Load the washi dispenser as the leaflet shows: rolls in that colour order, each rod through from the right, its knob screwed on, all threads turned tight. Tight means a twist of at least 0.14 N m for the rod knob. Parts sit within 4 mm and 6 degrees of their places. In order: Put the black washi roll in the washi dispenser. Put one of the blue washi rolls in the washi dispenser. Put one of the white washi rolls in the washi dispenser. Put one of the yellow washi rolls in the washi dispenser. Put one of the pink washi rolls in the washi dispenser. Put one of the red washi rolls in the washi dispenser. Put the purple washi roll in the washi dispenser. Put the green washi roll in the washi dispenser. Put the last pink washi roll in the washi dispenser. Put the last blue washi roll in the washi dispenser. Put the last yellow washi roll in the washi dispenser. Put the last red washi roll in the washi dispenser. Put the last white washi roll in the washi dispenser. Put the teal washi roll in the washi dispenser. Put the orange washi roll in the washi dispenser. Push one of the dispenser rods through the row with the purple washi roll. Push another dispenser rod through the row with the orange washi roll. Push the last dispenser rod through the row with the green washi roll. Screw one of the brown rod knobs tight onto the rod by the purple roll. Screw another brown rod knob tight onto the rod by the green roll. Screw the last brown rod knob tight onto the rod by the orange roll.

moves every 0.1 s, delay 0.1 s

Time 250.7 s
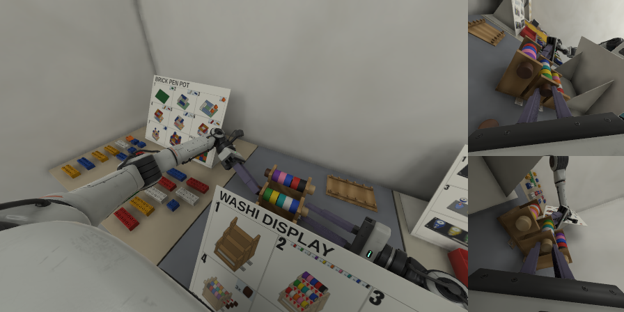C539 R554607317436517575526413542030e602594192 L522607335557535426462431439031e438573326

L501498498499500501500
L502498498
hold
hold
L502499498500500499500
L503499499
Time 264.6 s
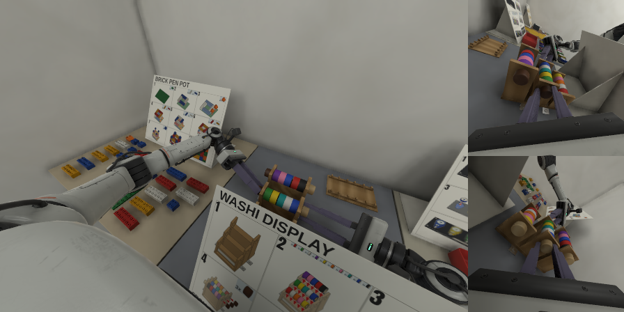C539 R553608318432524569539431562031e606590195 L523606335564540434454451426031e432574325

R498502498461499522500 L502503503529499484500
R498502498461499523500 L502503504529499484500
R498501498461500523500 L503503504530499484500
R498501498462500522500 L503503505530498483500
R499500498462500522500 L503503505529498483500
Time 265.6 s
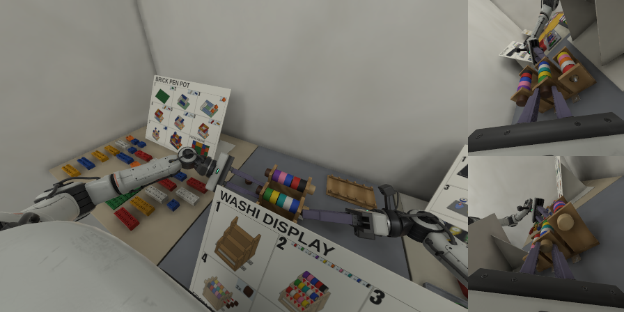C539 R552608315406521526532579553031e608579224 L524607336592535479461565435034e402579307

L503500501
hold
R500501501510500493500 L501500499493500504500
R501502501526500484500 L501500499481500511500
R502502501536500479500 L500500498474500515500
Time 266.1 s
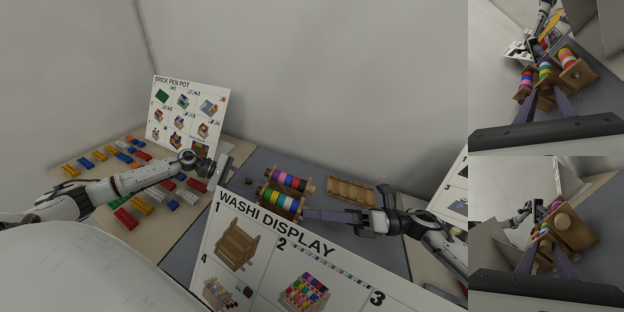C539 R552608316407523527535575556043e607578225 L524607337591536479460563433043e402580305

R502501501538500478500 L500499497472500517500
R501500502538500478500 L500500498471500517500
R501500502538500478500 L500499498471500516500
R502500502538500478500e504505472 L500499498472500516500
R502500502538500478500 L500499498472500516500
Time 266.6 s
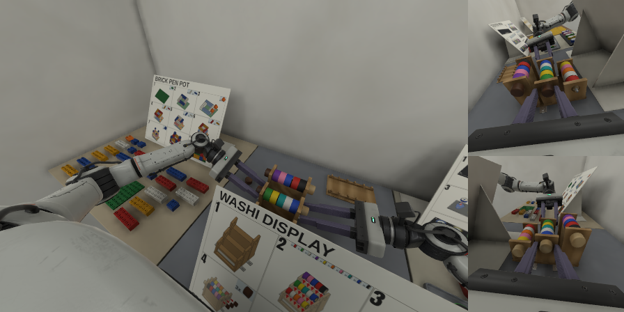C539 R553608316420534549552500585043e611580210 L524607336577546456448505415043e413576317

R501500501537500478500 L500500498472500517500
R501499501537500478500 L500500498473500517500
R501498502538500477500 L500499499473500517500
R501498502538500477477 L500499499472500516477
R500499501528500484500 L501499499480499512500
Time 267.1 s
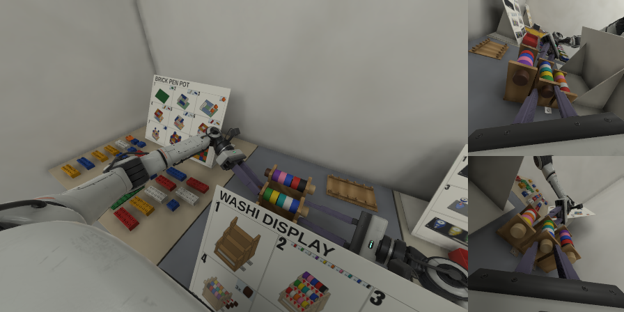C539 R553607318433523571535426557043e608588196 L523607336562539432456446428043e430574324

R500500500512500493500 L501500500491499506500
hold
hold
hold
hold
R500501500490500506500 L501502501509499495500
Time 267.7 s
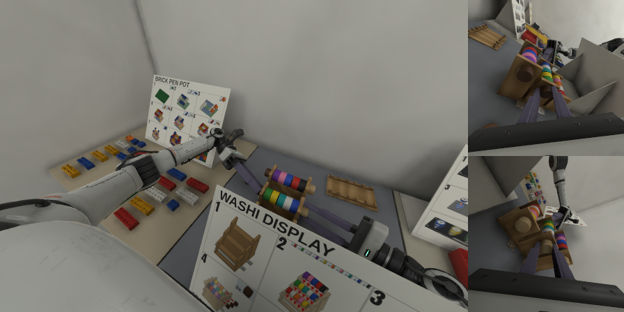C539 R553607318436517575526413543031e603593192 L523606335559534427461433437030e438573326

R500502499475500516500 L502502502520499488500
R499503499465500521500 L502503502527499484500
R499502499462500522500 L502503503529499483500
R499502498461500522500 L503503503530499483500
R499502498461500523500 L503503504530499483500
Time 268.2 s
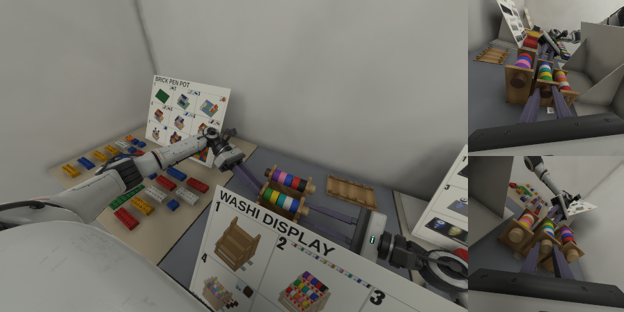C539 R553608317429530563546452574031e610585200 L524607335568543441450468419030e425575322

R499502498461500523500 L503503504530499484500e469500485
R499501498462500522500 L503503504530499484500e471500484
R499501498462500522500 L504503505530498483500
R499500498462500522500 L504502505530498483500
R500500499462500522500 L504502506530498483500
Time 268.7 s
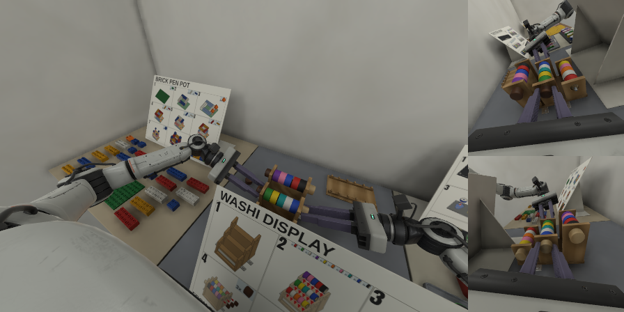C539 R553608316414532539549534580031e611579215 L524607336583544465450529418031e409576314

R500499499462500522500 L504501506530498483500
R501500500472500516500 L504501506523498488500
R501500501488501507500 L504501506511498494500
R501501501497501501500
hold
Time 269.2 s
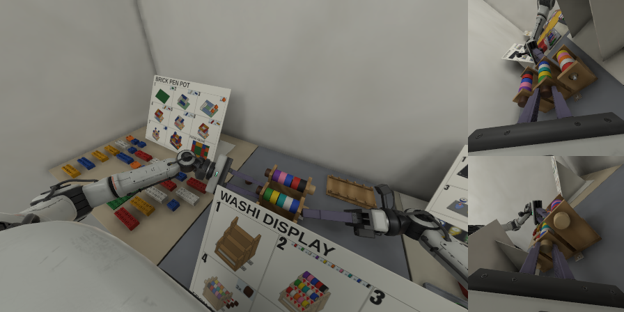C539 R552607315405519525529583548031e607579226 L524607336592533480462569438030e401580305

hold
hold
R502502501
R503503502
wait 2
R501501501500500500500 L501501501500500500500
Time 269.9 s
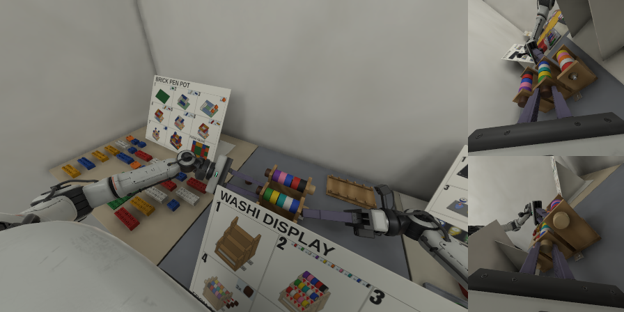C539 R552608316405519525529583548031e607579226 L524607336592533480462569438030e401580305

hold
hold
hold
R501500500500500500500 L501500500500500500500
hold
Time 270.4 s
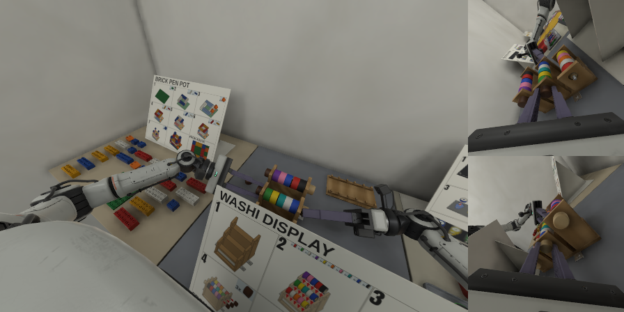C539 R552607315405519524529583548031e606579226 L524607336592533480462568438030e401580305

hold
hold
hold
R500500500 L500500500500500500500
hold
hold
hold
R500500500500500500512 L500500500500500500512
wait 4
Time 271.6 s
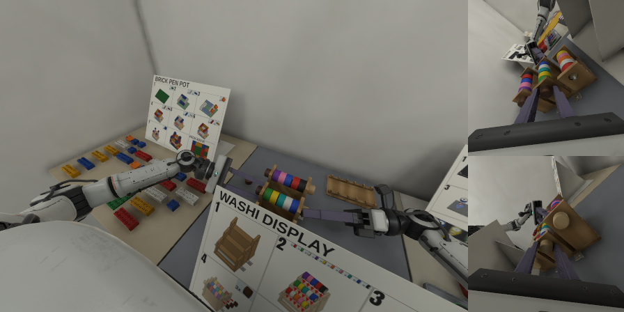C539 R552607315405519524529583548043e606579226 L523607335592533480462568437043e401580305

hold
R501501500505500497500 L501501501498499502500
R502503502519501488500 L503502503489498508500
R503503503532501481500 L504502504478499514500
R503502502537500478500 L503501502473499516500
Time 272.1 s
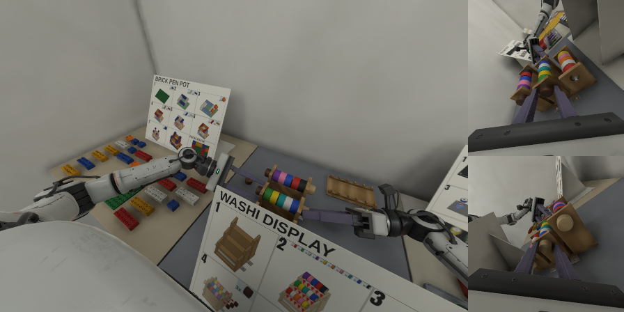C539 R552608316408525529539568562043e608579223 L524607336590538477457557430043e402579307

R503502502538500477500 L502500500472499516500
R502501502538500478500 L501499498472500516500
R501500501537500478500 L500499498472500516500
R501500502537500478500 L500499498472500517500
R501499502538500478500 L500499498472500517500
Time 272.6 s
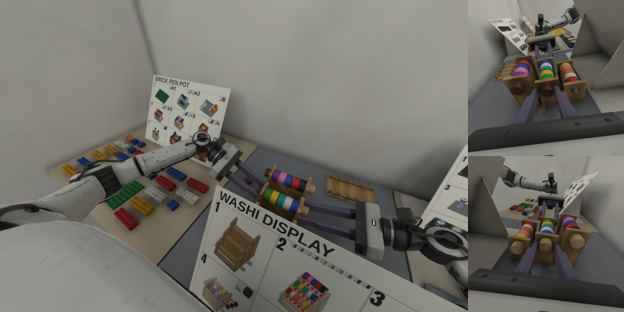C539 R553609317422534552552491585043e611581208 L524608336576546454448499414043e414575318

R501499502538500478500 L500499498472500517500
R501499501538500477500 L500499498472500516500
R501499501538500477500 L501499498472500516500
R501499501533500480477 L501499499475500514477
R501499501518500489500 L501499499486500508500
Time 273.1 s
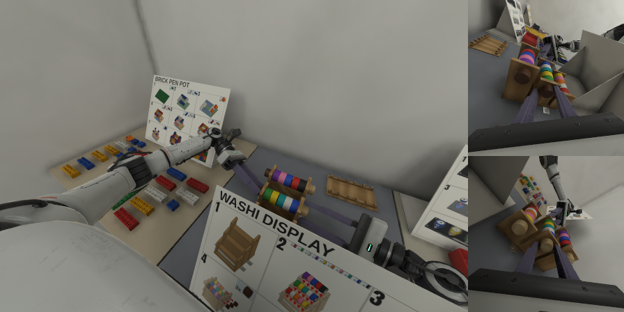C539 R554608318435521573531420551043e605591195 L524607335561537430457441432042e433574325

hold
hold
hold
hold
R499501499496499503500 L502502501504499498500
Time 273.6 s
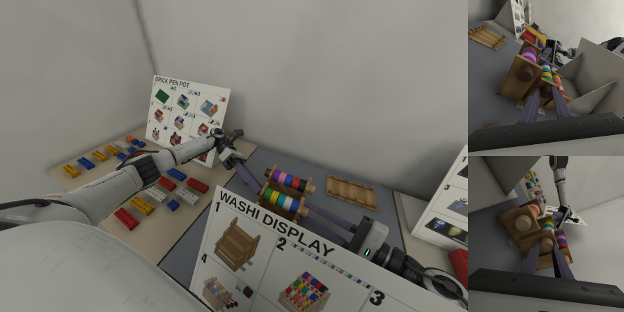C539 R554608318436517575526414543031e602594193 L523607335559534427460434437031e438573326

R499502499481499512500 L502502501515499492500
R499502499468500520500 L502503502525498486500
R499502498462500522500 L503503502529498483500
R499502498462500522500e517476525 L503503503529499483500
R499502498462500522500 L503503503529499483500
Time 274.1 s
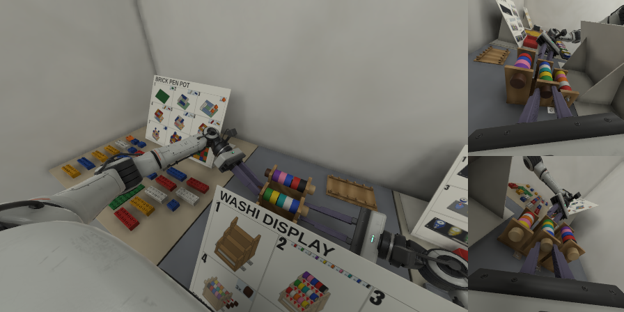C539 R554608318428530563547454575031e609587199 L524607335568544441450469419031e426574323

R499501498461500523500 L504503504530499483500
R499501498461500523500 L504503504531499483500
R500501499461500523500 L504501505531499482500
R500500499461500523500 L504501505530498482500
R500499500461501523500 L505501505531498482500
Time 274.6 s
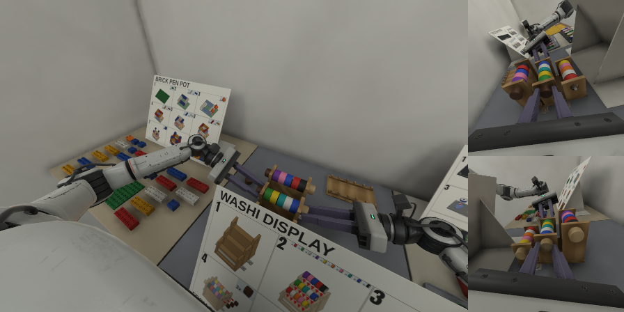C539 R553609316413532539548535580031e611579214 L524607336583544465450529418031e410576315

R501499501461501522500 L505499504531499482500
R501500502466501519500 L504499504527499484500
R501501502481501511500 L504499504516499490500
hold
hold
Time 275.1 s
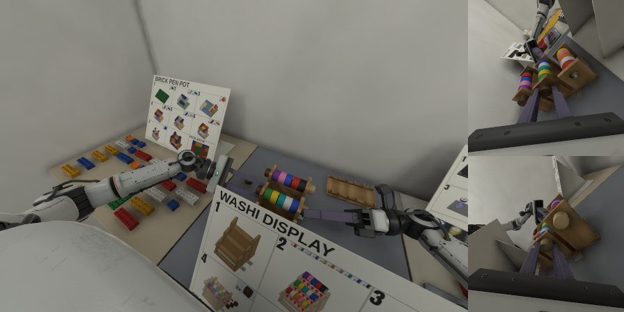C539 R552608315405519524528583549031e606579227 L524607337592534481462569438031e402580305

R501500500500500500500 L501500500500500500500
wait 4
R500500500500500500500 L500500500500500500500
hold
hold
hold
R500500500500500500516 L500500500500500500516
hold
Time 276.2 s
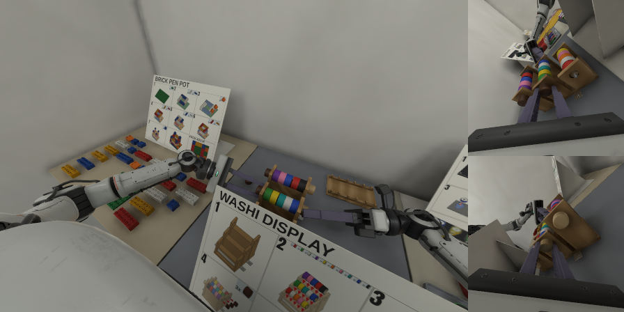C539 R552607315405519524528583548031e606579226 L524607337592534480462568438031e401580305

hold
hold
hold
hold
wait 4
R499499499500501500500
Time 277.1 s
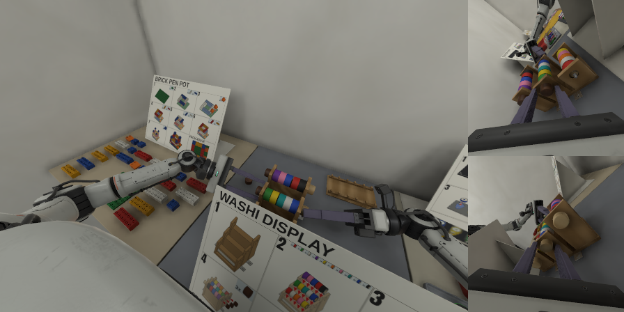C539 R552607315405519524528583548047e606579226 L524607337592534480462568438047e401580305

hold
R500500499500501500500
R500500500
hold
hold
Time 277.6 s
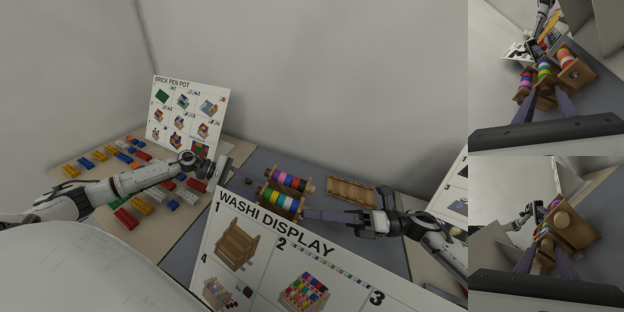C539 R552607315405519525529583548047e607579225 L524607337592534480462568438047e401580305

R509499498500500499500 L493496503503499499500
R523497494502500497500 L481491506505499500500
R522498488510500490500 L479492510512502504500
R507500482520499481500 L485497514524505509500
R495502480525498475500 L493500517532508511500
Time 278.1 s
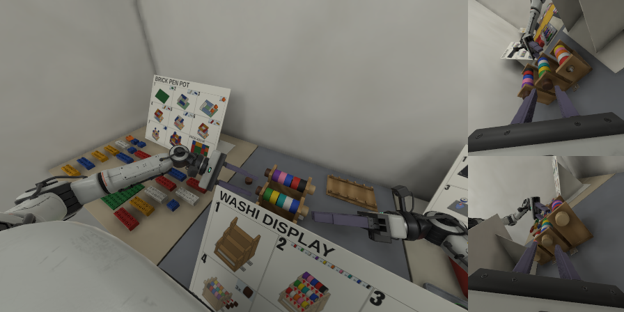C539 R558607310409530529541569560047e612576216 L517605341589542486456577454047e396574305

R489502480526497472500 L499503518534509513500
R487503481526496471500 L501504518534509514500
R486503480525495471500 L501505518534509515500
R484505484523494474500 L501506518533510516500
R482509490519494477500 L502506519532512517500
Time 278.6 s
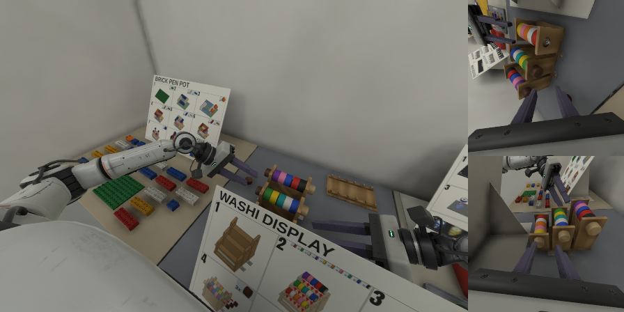C539 R552608301429556542557511581047e619569200 L517607350576565504435575510047e399569311

R482512498512496485500 L501507520531513518500
R484513506506498494500 L501507520530513518500
R488510507 L501507519529513519500
R495505503 L501507519529513520500
L500506516525511518500
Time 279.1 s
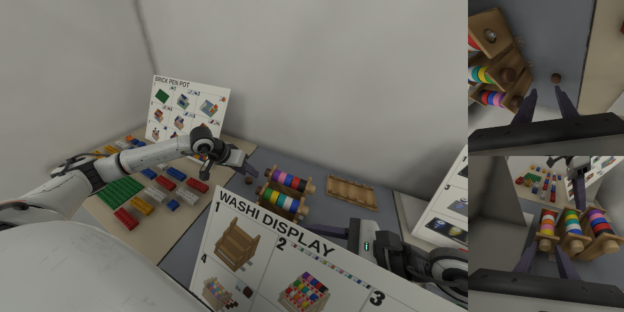C539 R544614301437561548553488584047e619570200 L518611360555578530426529560047e408569318

L500504512519509514500
L500502508512505509500
L500501504505502503500
hold
L500500500
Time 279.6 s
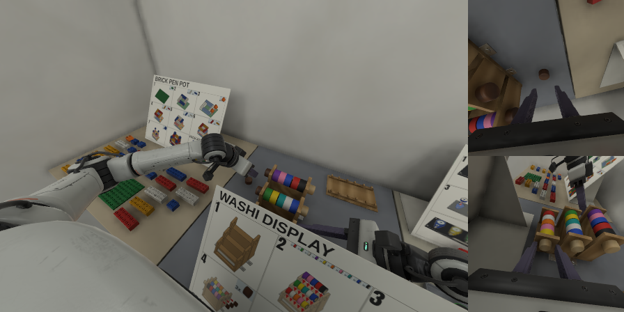C539 R544614301437561548553488584047e619570200 L518612365546577544431499573047e414570320

hold
L500510499499500501500
L498524498498501502500
L498530498498501501500
L499526498
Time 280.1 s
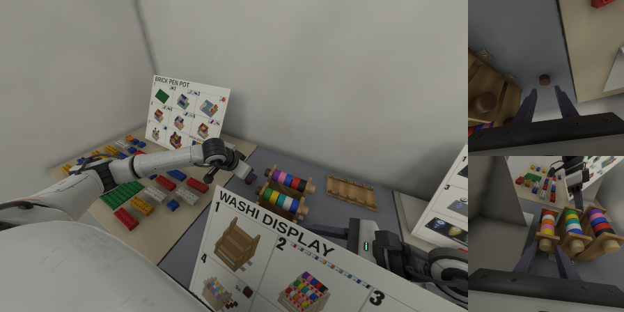C539 R544614301437561548553488584047e619570200 L517619365545579542432500573047e414571320

L500516499
L500507500
hold
L500500499500500500476
hold
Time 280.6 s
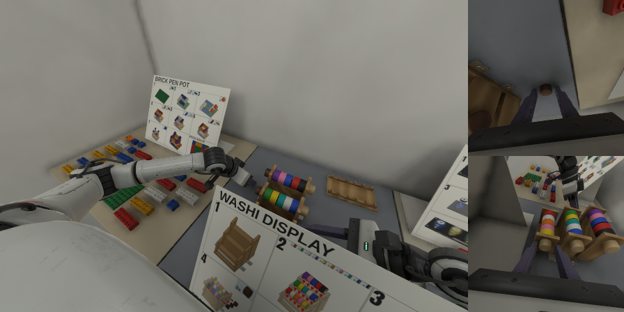C539 R544614301437561548553488584047e619570200 L517625364545579542432500573047e414574318

L500500500
hold
hold
hold
L499486499497498500500
L499474496493495499500
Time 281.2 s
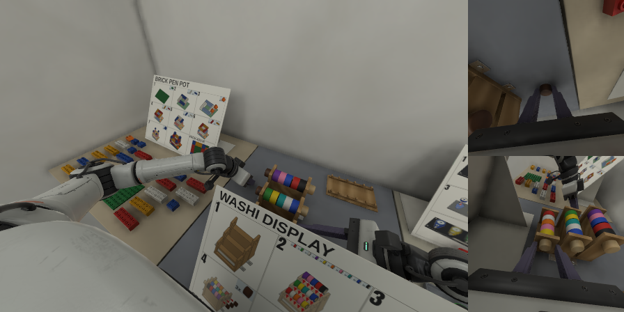C539 R544614301437561548553488584047e619570200 L517624364545579542431500573031e414574318

R500500500500500499500 L497479490484488498500
L495491484474481498500
L495498482470478497500
L495500480469478496500
L495501479469478497500
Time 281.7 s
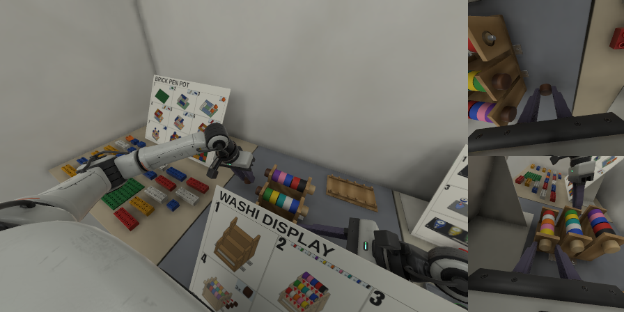C539 R544614301438562548553488584047e619570200 L515617357539590520414528543031e418571322

L495501480469477498500
L496500480469477500500
L495500480469477502500e510507500
L495499480469478504500
L495500479469478506500
